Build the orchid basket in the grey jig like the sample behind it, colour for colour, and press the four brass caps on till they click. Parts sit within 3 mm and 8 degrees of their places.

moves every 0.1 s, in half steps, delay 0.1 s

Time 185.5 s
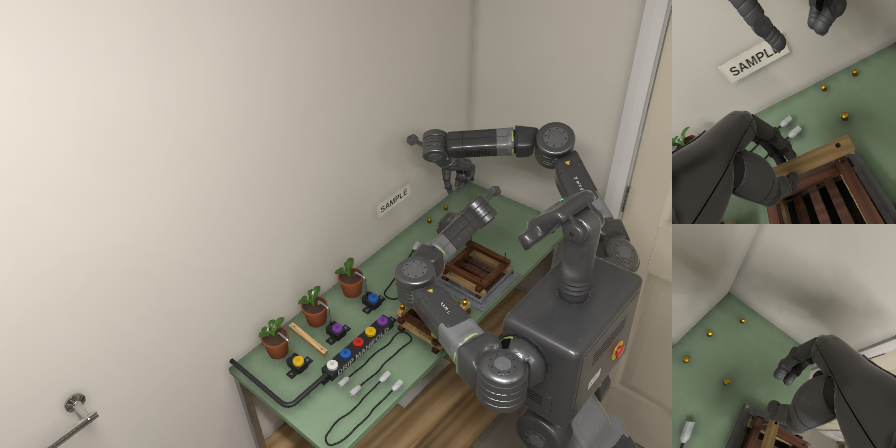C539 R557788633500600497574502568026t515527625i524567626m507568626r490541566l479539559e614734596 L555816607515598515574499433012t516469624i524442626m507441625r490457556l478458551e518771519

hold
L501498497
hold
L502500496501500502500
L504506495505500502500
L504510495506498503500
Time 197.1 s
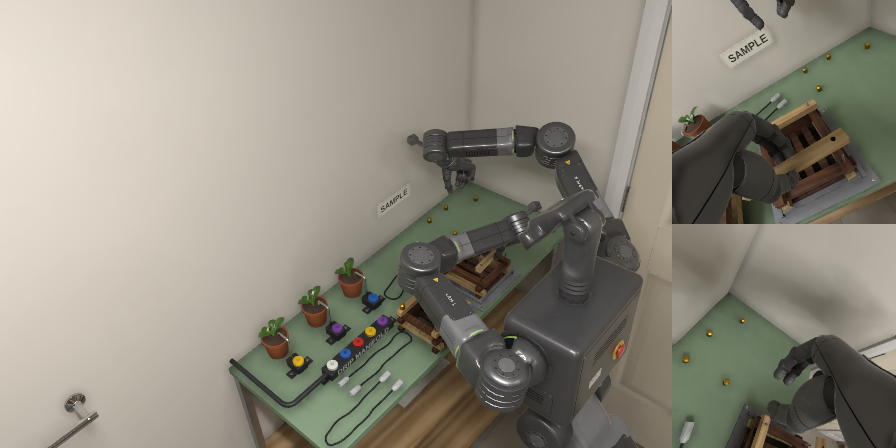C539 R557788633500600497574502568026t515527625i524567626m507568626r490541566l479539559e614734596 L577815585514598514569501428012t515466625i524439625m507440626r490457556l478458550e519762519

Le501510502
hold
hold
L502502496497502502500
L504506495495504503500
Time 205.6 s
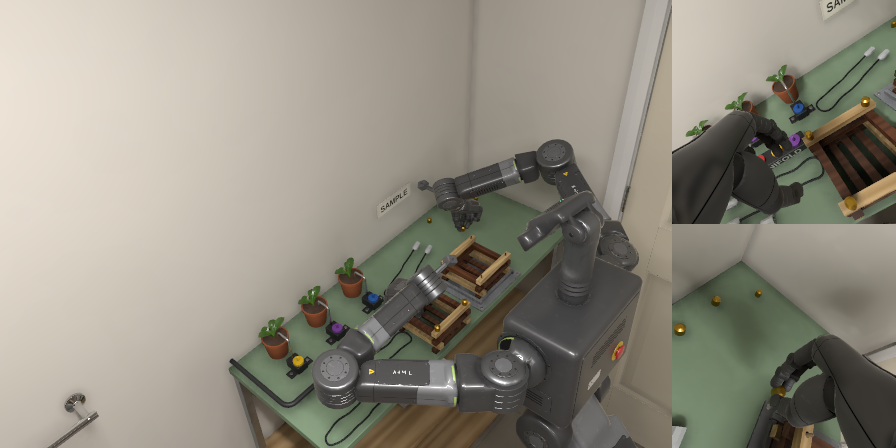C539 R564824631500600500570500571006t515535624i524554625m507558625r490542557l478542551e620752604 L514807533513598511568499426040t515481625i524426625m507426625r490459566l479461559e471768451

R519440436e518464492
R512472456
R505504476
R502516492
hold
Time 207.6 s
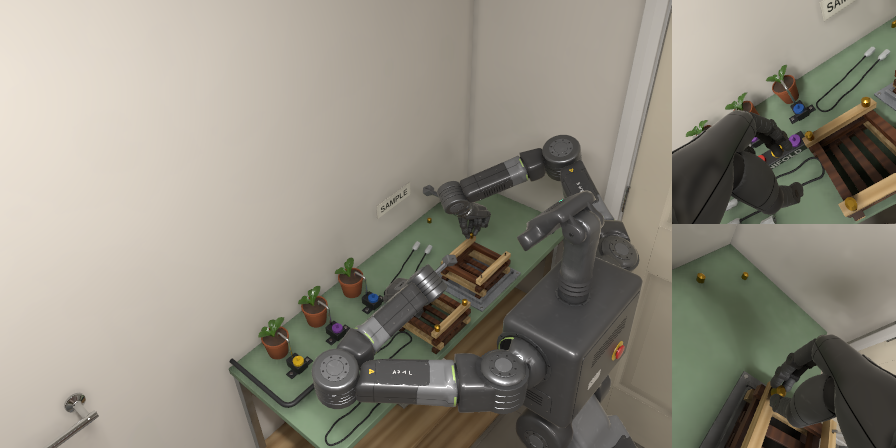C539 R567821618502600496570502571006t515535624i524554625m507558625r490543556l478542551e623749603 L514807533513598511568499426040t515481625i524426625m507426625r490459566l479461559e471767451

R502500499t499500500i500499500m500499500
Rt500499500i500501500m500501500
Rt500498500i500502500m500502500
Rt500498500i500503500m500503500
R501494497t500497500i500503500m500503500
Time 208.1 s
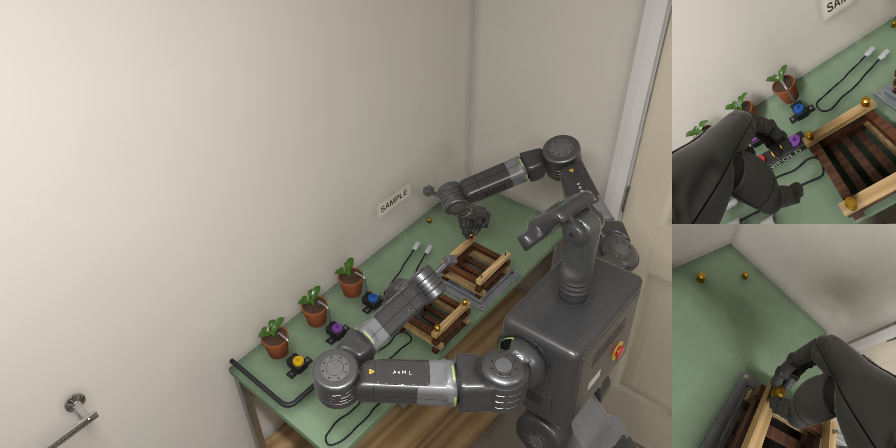C539 R567821619502600496570502571010t515532625i524556626m507560625r490543556l478542551e623749603 L514807533513598511568500426040t515481625i524426625m507426625r490459566l479461559e471767451

R501486497t500496500i500507500m500504500r500500503l501498502
R502478499t500498500r500499504l501497503
R508476502503498501500r500498507l500498505
R514478508505500502500i499502500l500499504
R519486512506500503500r500500504
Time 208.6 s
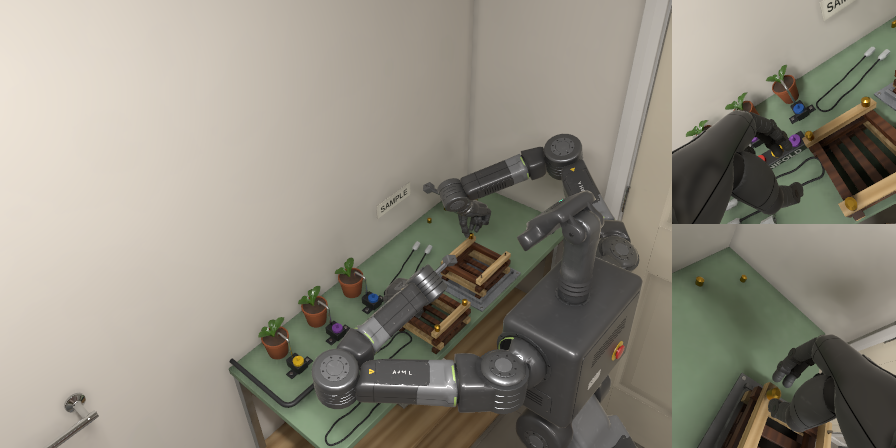C539 R568818619502600496570501571019t515529625i524563625m507564625r490541560l479539554e624748603 L514807533513598511568499426040t515481625i524426625m507426625r490459566l479461559e471767451

R519496512506500503500r500500502l501500502
R512504509r500500502
R504508502l500500502
R502514499r500499502
R501516497l500500502
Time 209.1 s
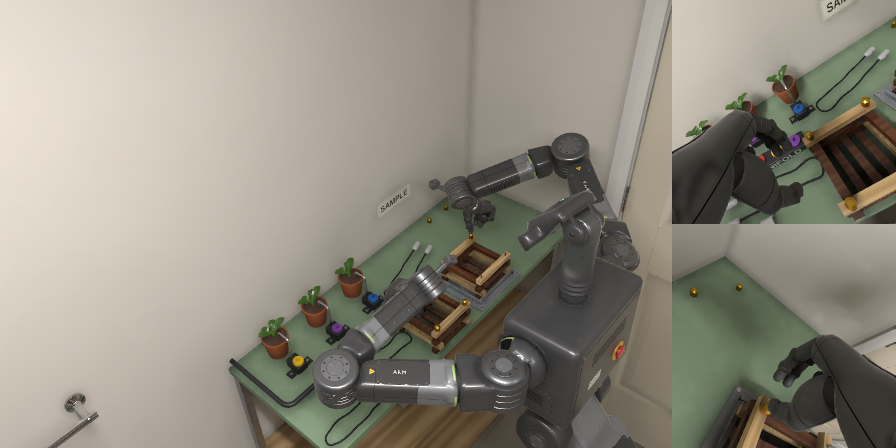C539 R571818622500600500570500571020t515529625i523564625m507565625r490541565l479539558e628748603 L514807533513598511568500426040t515481625i524426625m507426625r490459566l479461559e471767451

R502520496500500500500e496504500
R503526498
R504528500
R505530502t501497501
R505530502t501496501
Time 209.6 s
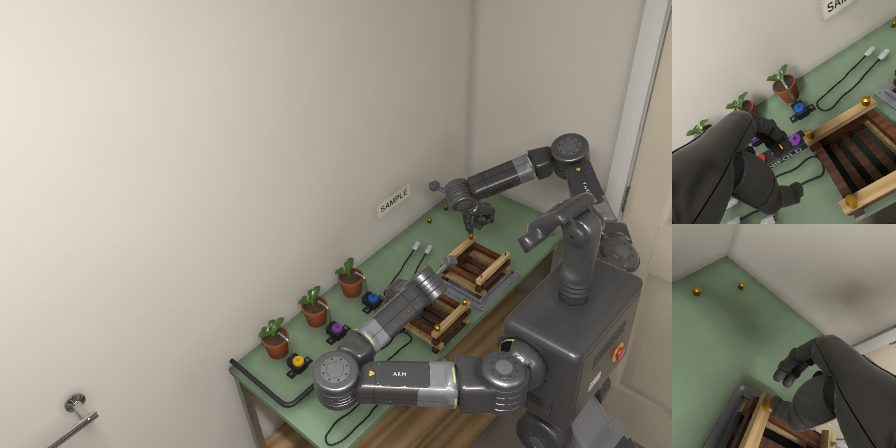C539 R570819621499600501570500571017t515532623i523564625m507565625r490540566l479539560e627748603 L514807532513598512568500426040t515481625i524426625m507426625r490459566l479461559e471768451

Rt501495502
Rt501494502
hold
Rt501493503
R506516503t501492503
R506492503t501491503
R502476508501498497500t501488502i500503500m499503500
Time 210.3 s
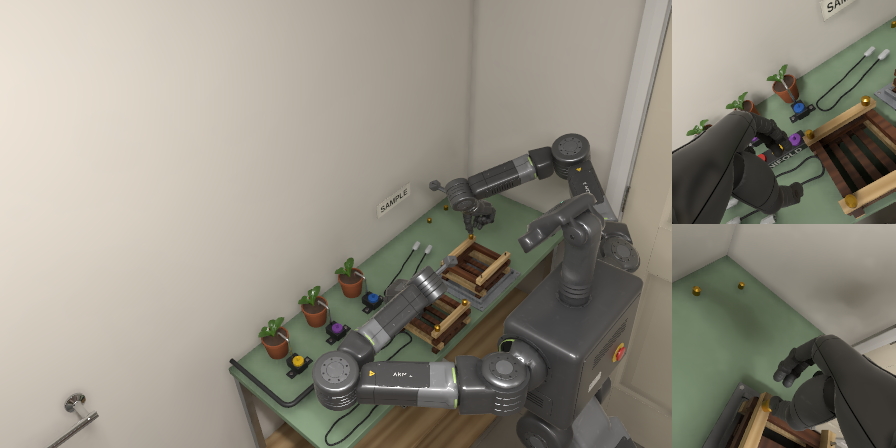C539 R570819621499600500570501571018t515531624i523564625m507565625r490540566l479539560e628749603 L514807533513598512568500426040t515481625i524426625m507426625r490459566l479461559e471768451

R498468517502496499500t500489501
R492478539504490502500t500499499
R486504568506482506500t499504499e505504502
R481526593507476508500t499505499e505514504
R479536606505474509500e499526507
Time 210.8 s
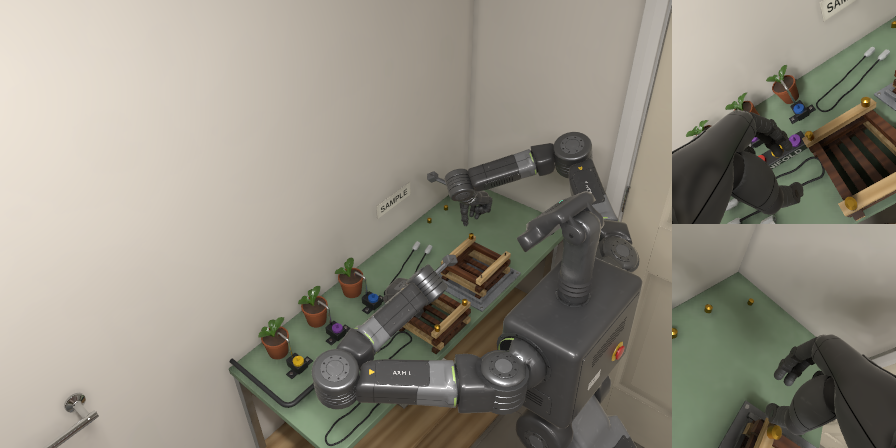C539 R568817634496600502562501579027t515524625i523567625m506567626r490540566l479539560e629748604 L514807533513598511568500426040t515481625i524426625m507426625r490459566l479461559e471768451

R479538609506472510500e499528507
R479536609506472510500t500501500
R479534609509472511500
R476534608509472511500
R477536605509474511500
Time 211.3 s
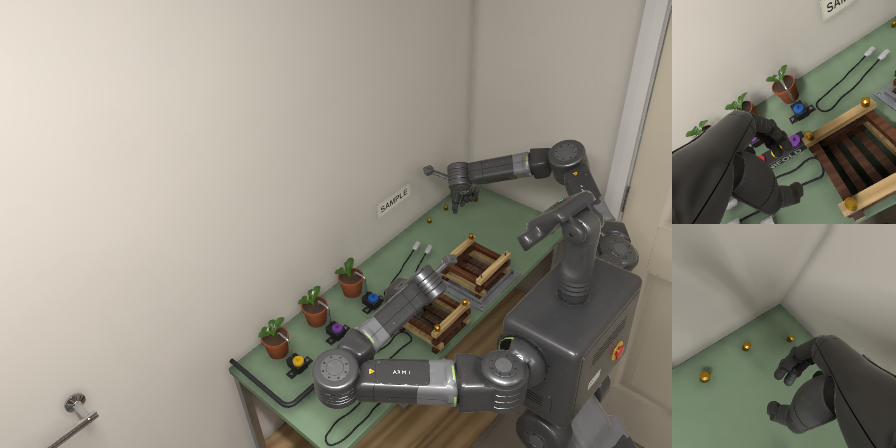C539 R562826659488599504544501590026t515526625i523567625m506567626r490540566l479539560e628755605 L514807533513598511568500426040t515481625i524426625m507426625r490459566l479461559e471768451

R477534602506474510500
R481528589506478510500e464540502
R487520567507482508500e468528500
R492510539e478522498
R495504516504494502500e487514501
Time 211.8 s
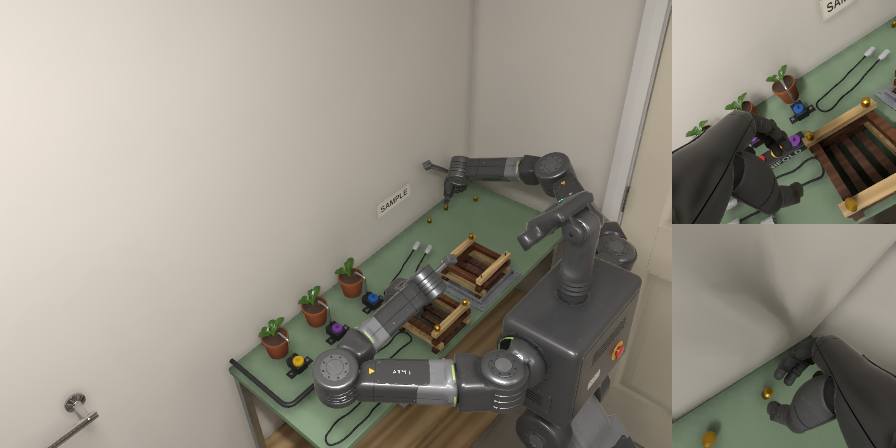C539 R558834681481598505526500596026t515526625i523567625m506568626r490540566l479539560e620765605 L514807533513599511568499426040t515481625i524426625m507426625r490459566l479461559e471768451

R497498502501498502500
R501498497
hold
R501498497
R498508497
R497520495500502500500
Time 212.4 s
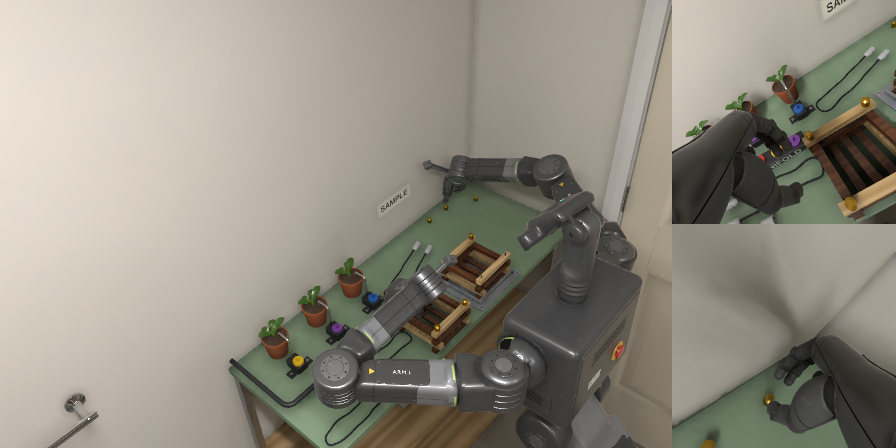C539 R557834682480598505525500597026t515526625i523567625m506568626r490540566l479539560e620766605 L514807533513598511568500426040t515481625i524426625m507426625r490459566l479461559e471767451

R497530495
R500532496t500504500i500497500m500497500
R501532497t500506500i500495500m500495500
R501526497t500506500i500495500m500495500
R501518497t500506500i500495500m500494500
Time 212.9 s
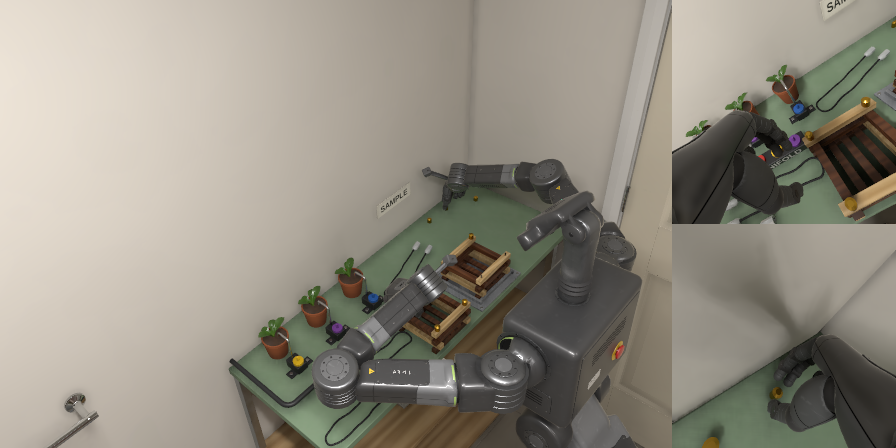C539 R557841682480598505526500596020t515529625i523564626m506565626r490540566l479539560e618770605 L514807533513598511568499426040t515481625i524426625m507426625r490459566l479461559e471768451

R501508497t500506500i500495500m500494500
Rt500506500i500494500m500494500
R501500497t500501500i500494500m500499500
Rt500503499i500497500m500498499
Rt500508497i500498498m500496498r500501499l500500499
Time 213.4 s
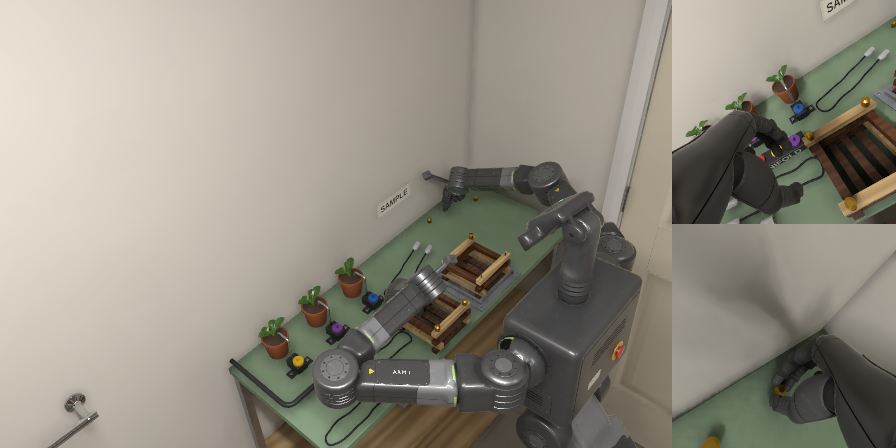C539 R557843682480598506526500596008t515534626i524557626m506559626r490540566l479539560e617771605 L514807533513598511568500426040t515481625i524426625m507426625r490459566l479461559e471767451

Rt501513496i499497498m500495498r500500497l500500497
R501498497t501514496i499496498m500494498l501500497
Rt501512497r500500497
R500488496t500511497r500500497l501501497
R499472489t500510497r500500497
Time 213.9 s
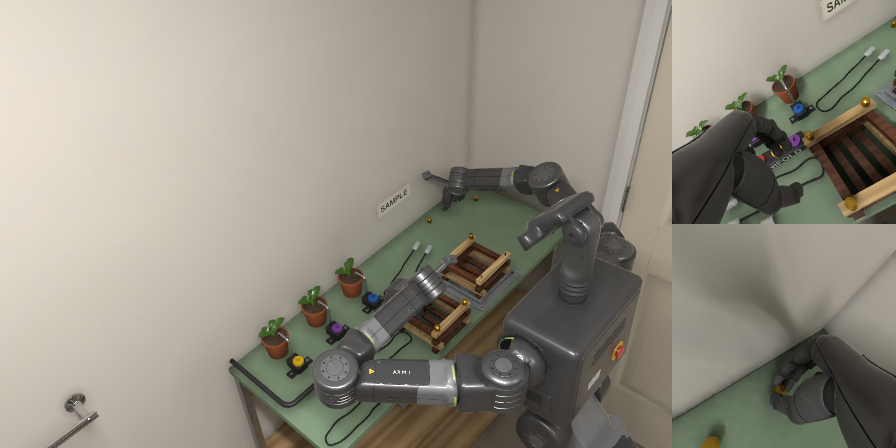C539 R557844682480598506526500597006t516536625i524557625m506559626r490540563l479539557e617771605 L514807533513598511568500426040t515481625i524426625m507426625r490459566l479461559e471768451

R497460470r500500497
R494458437r500500497l500500498e536452503
R491462406
R487462392r500501497l500500498
R486462391t500509497l500501498
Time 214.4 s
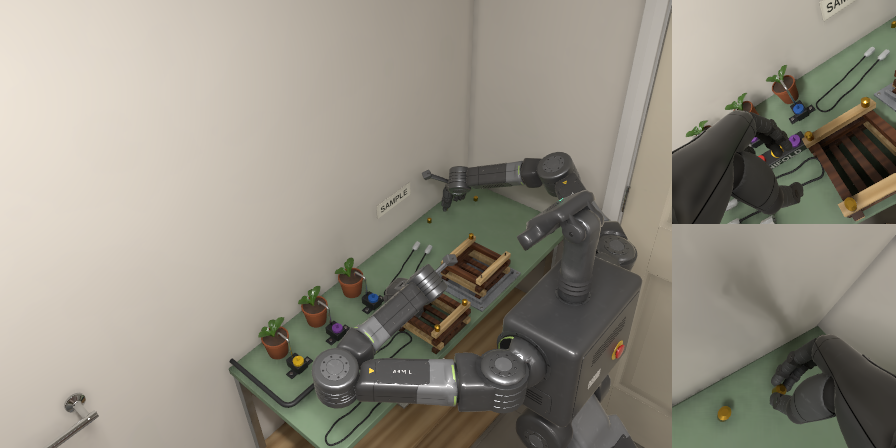C539 R556836671480598506526500597006t516536625i524557625m506559626r491540559l479540553e624763606 L514807533513599511568500426040t515481625i524426625m507426625r490459566l479461559e471767451

R485462389
R486462391r499501499e511468496
R486462391e506466494
R486462391m500494497r499501499l500501499e499468494
R487462388
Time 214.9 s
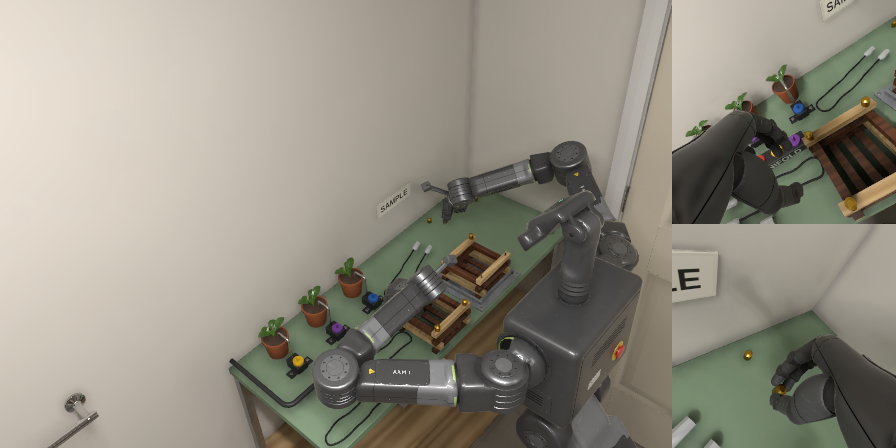C539 R552828644480598506526499596006t516536625i524557625m506559626r490541557l479541551e630755605 L514808533513598511568499426040t515481625i524426625m507426625r490459566l479461559e471768451

R487462388
R486462391t500510497i499496499r500502500
R486462391e472470491
R486462391e461468488
R486464393e455470486
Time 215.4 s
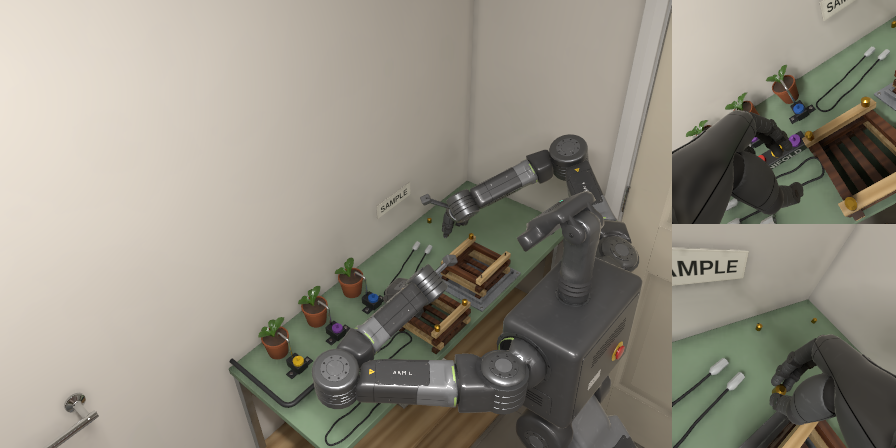C539 R549818615480598506526499596006t516536625i524557626m506559626r490543556l478542551e625747603 L514807533513598511568499426040t515481625i524426625m507426625r490459566l479461559e471768451

R486466398e455474486
R491482420
R497506454
R499518482
hold
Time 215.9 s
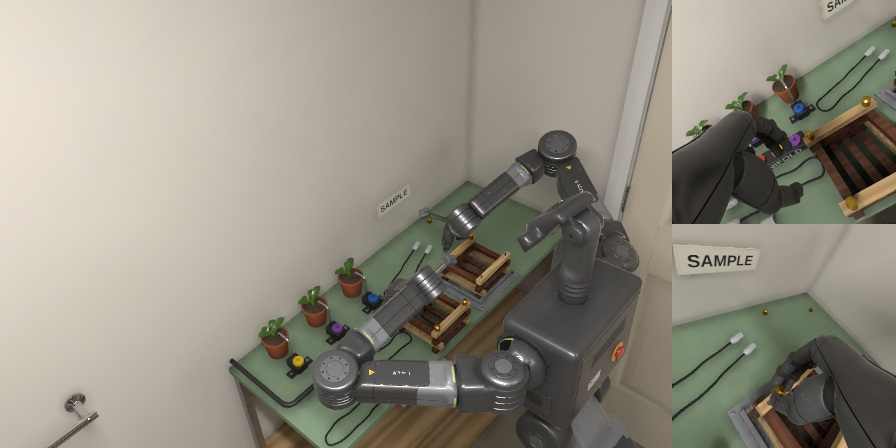C539 R546814597480598506526499596006t516536625i524557626m506559626r490543556l478542551e617744601 L514807533513598511568499426040t515481625i524426625m507426625r490459566l479461559e471768451

hold
hold
hold
R501504497502500495500
R500512496502498492500
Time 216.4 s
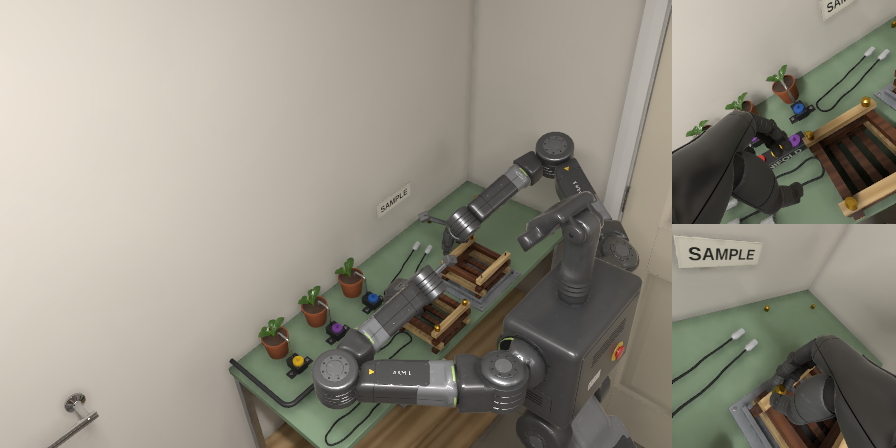C539 R546816596481598506526499596006t516536625i524557626m506559626r490543556l478542551e616745601 L514807533513598511568500426040t515481625i524426625m507426625r490459566l479461559e471768451

R500516496
R501514497501500497500
R503512501
R505510502
R504510500
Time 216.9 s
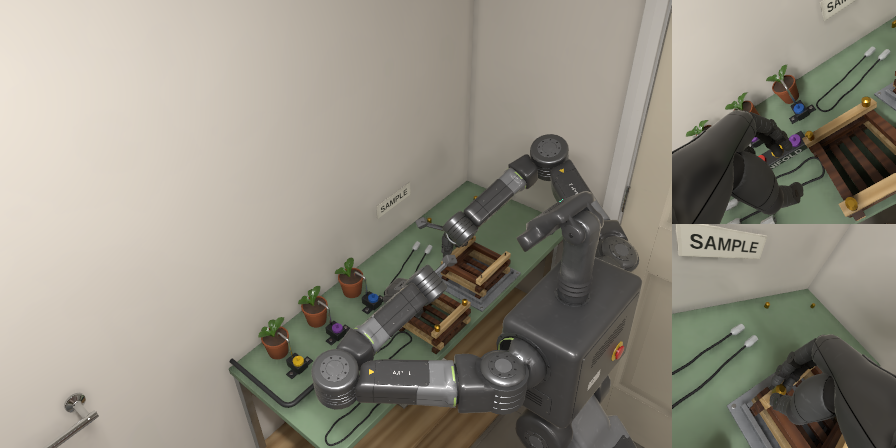C539 R546820596484599506526498597006t516536625i524557626m506559626r490543556l478542551e613746601 L514807533513598511568499426040t515481625i524426625m507426625r490459566l479461559e471768451

R503508498
R501504497
hold
hold
R502498499
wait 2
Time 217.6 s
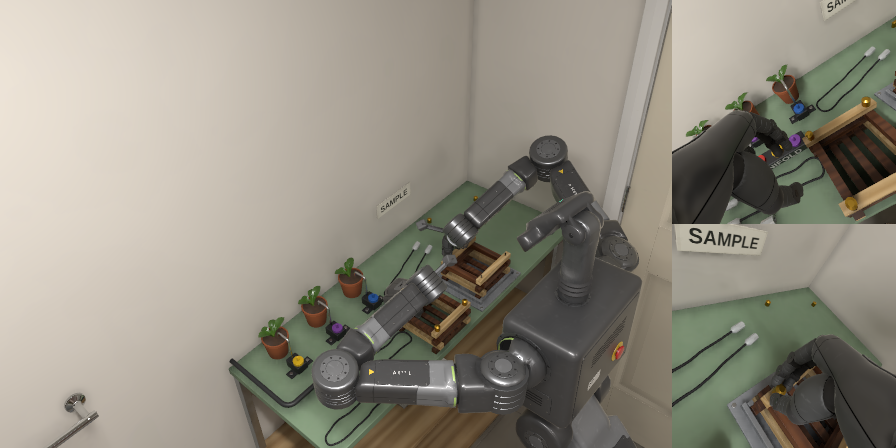C539 R546821596484599506526498597006t516536625i524557626m506559626r490543556l478542551e613747601 L514807533513598511568500426040t515481625i524426625m507426625r490459566l479461559e471768451

hold
R502500499
hold
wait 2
R502498499t500505499i500498499m500497499
R502500499t500501500i500500501m500499500
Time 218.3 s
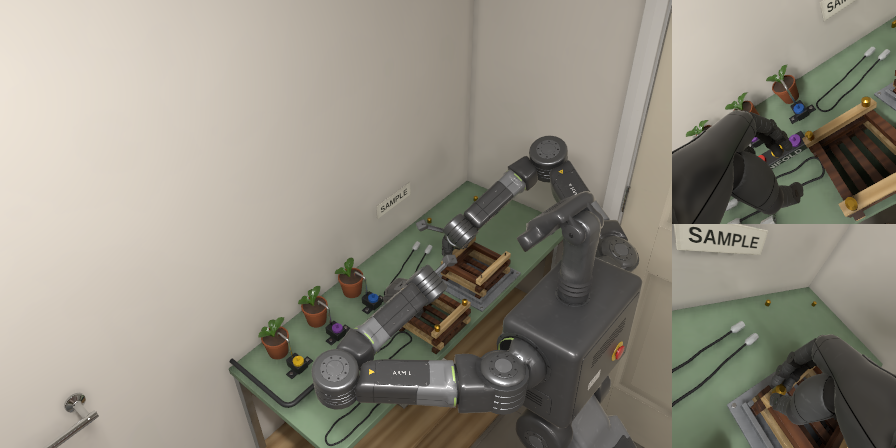C539 R546822596484599506526498597007t516536625i524557626m506559626r490543556l478542551e613747601 L514807533513598511568499426040t515481625i524426625m507426625r490459566l479461559e471768451

Rt500499500i500501500m500501500
R502498499t500499500i500502500m500502500
Rt500498499i500503499m500503499
R502494499t500497500i500503500m500503500
R502486499t500495500i500506500m500505500r500498503l500499503
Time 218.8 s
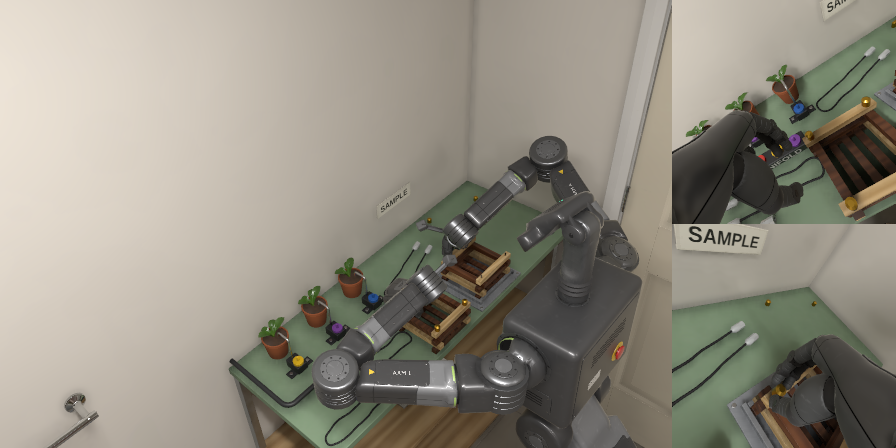C539 R546822596484599506526498597012t515533625i524559625m507562625r490543556l478542551e613748601 L514807533513598511568499426040t515481625i524426625m507426625r490459566l479461559e471768451

R503478501t500496500m500503500r500499503
R504476507495500491500i500503500m500501500r500498506l501498506
R503478517493500483500l500499503e496482493
R502486524492500477500r500500504
R502494524492500477500r500500502l500500502
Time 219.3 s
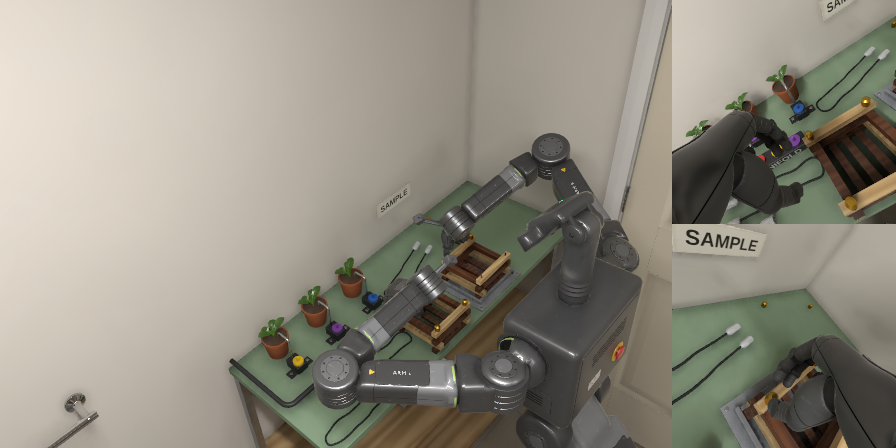C539 R547817599491600503526499597020t515529625i524564626m507565626r490541562l478540556e614745601 L514807533513598511568500426040t515481625i524426625m507426625r490459566l479461559e471768451

R503502517494500485500r500500502
R503508505
R503514498r500500502l501500502
R502516496r500499501
R503522498t499500500r500499501
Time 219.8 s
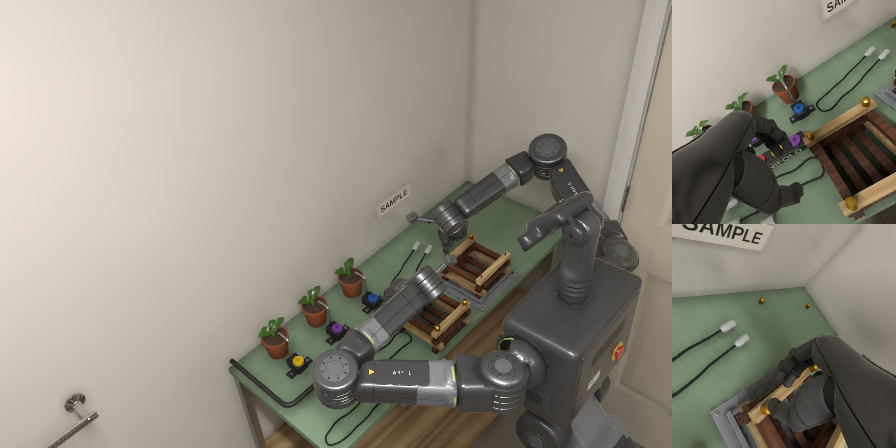C539 R547818601500600500526500597019t516530624i524564626m506564626r490541566l479539559e612745600 L514807533513598511568500426040t515481625i524426625m507426625r490459566l479461559e471768451

R503528501
R504532502
R506534503
Rt501498501
Rt501497501
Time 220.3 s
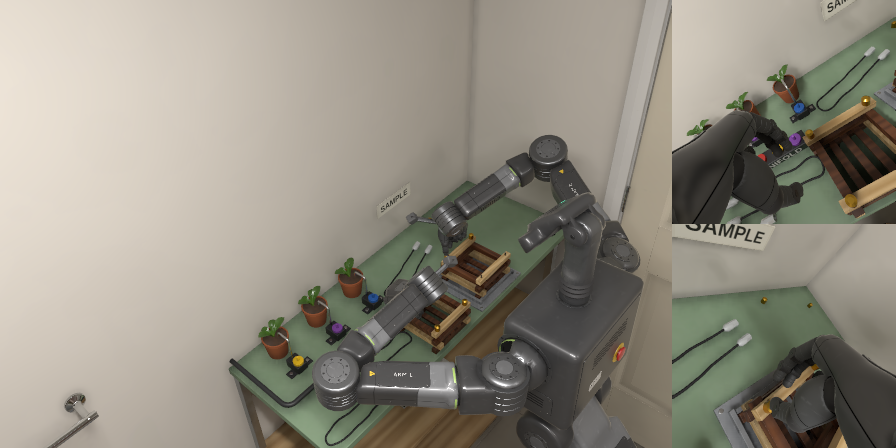C539 R547819601498600499525501597018t514531623i524564626m506564626r490540566l479539559e612746600 L514807532513598512568500426040t515481625i524426625m507426625r490459566l479461559e471768451

hold
hold
R506508503t501496502
R505484504t501493502i500503500m500503500
R502472512t500492502e503478494
R499468523503498498500t500496501e507482496
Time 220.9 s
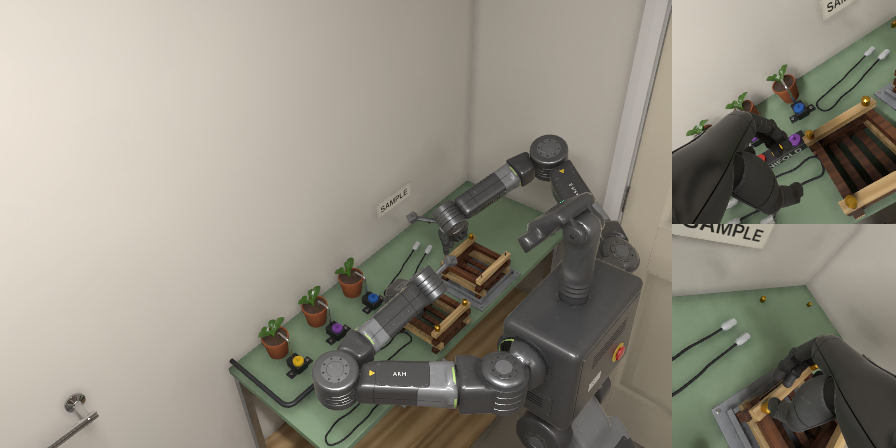C539 R547817602500600499526501597024t515526625i524566626m507566626r490540566l479539559e613745600 L514808533513598511568499426040t515481625i524426625m507426625r490459566l479461559e471768451

R497486548502494499500t500501500e515496503
R496510574503490501500t500502499e519514510
R494526595501488502500t500502499e520522512
R493532601500488500500
R492532603500488500500
